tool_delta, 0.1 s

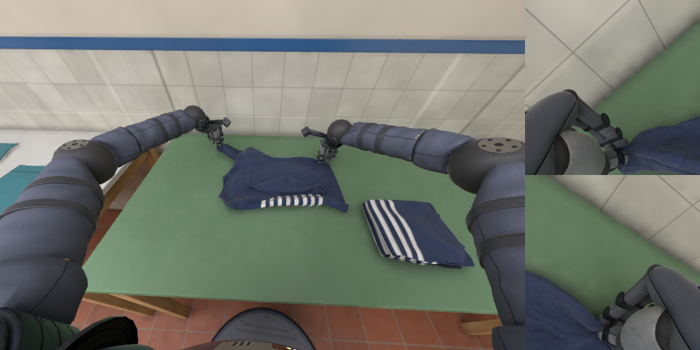R 249 492 571, -1 100 -3, 26 4 97, 0, tips 15 40 125, 22 51 126, 6 49 126, -13 47 122, -28 49 109. L -197 468 664, 1 100 9, -12 9 -99, 0, tips 18 -40 126, 23 -53 126, 8 -50 127, -13 -47 121, -27 -49 109. Head 7 46. Camera 520, 0 72 70, 100 0 0

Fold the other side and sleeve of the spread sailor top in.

R500500500500500500501t504535482i496480491m499489493r500501500l500501500 L504496499502500501500t501464481i496519491m496512493r500500500l500499500
